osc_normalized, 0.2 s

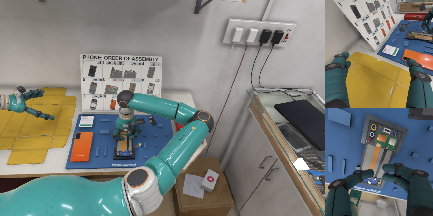R 442 -218 51, 1 -1 -100, 27 -96 1, 17, tips 0 -19 130, 12 15 130, -12 15 130. L 580 127 155, 43 -75 -50, -90 -40 -18, 126, tips 0 75 145, 12 -74 147, -12 -74 147. Base. Camera -247 -166 849, 73 -21 -65, -19 -98 11

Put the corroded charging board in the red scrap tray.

[-0.006, -0.077, -0.002, -0.006, 0.002, 0.495, 0.53, 0.000, 0.000, 0.000, 0.000, 0.018, 0.002, 0.000, 0.018, 0.002, 0.000, 0.000, 0.000, 0.000, 0.000, 0.000, -1.00, 0.000, 0.000, 0.000, 0.000, 0.000, 0.000, 0.000, 0.000, 0.000, 0.000, 0.000, 0.000]
